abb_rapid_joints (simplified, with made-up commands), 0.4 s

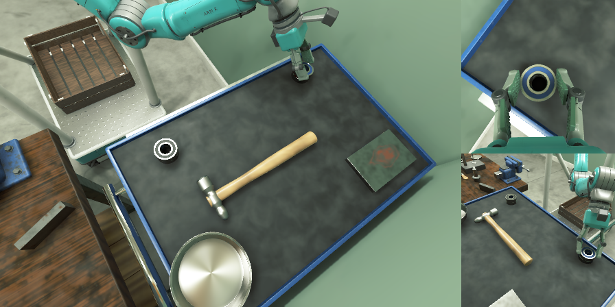R joints -45 46 79 -6 -85 7, 922 576 997, 53 37 -76, 58 -82 0, 51. Camera 1153 128 1467, -25 27 -93, 54 83 9
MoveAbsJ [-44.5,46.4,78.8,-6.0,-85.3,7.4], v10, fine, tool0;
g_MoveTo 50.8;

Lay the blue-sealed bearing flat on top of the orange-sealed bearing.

MoveAbsJ [-44.4,46.4,78.4,-5.7,-85.4,7.5], v10, fine, tool0;
g_MoveTo 78.0;
